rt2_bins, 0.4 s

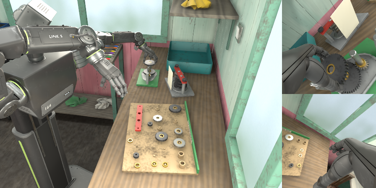R 425 8 416, 0 0 -100, 100 0 0, 81, tips 13 -10 103, 18 89 104, 3 90 105, -11 90 102, -24 88 86. L 208 784 116, 0 0 -100, -94 -33 0, 69, tips 12 2 105, 20 -79 105, 5 -79 106, -9 -36 47, -18 -35 43. Base. Camera 836 -567 883, -38 73 -57, 89 46 0

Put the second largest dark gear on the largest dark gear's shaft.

0 128 128 128 128 128 128 0 128 128 128 128 128 128 128 128 128 128 128 128 128 128 128 128 128 121 128 128 128 84 128 128 128 128 128 128 128 128 128 128 128 128 128 128 128 128 128 128
